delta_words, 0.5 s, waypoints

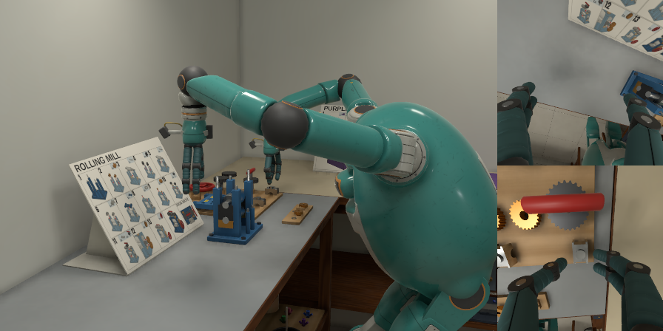R 79 499 2047, 1 100 3, 33 -3 94, 38, tips 0 -28 145, 12 27 147, -12 27 147. L -127 340 1375, 0 100 0, 7 0 100, 126, tips 0 75 145, 12 -74 147, -12 -74 147. Base. Camera 1369, 0 22 98, 100 1 0

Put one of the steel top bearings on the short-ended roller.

R down 35 away 1 tipaway 1 open 1t500500500i500500500m500500500 L right 0 B500500500
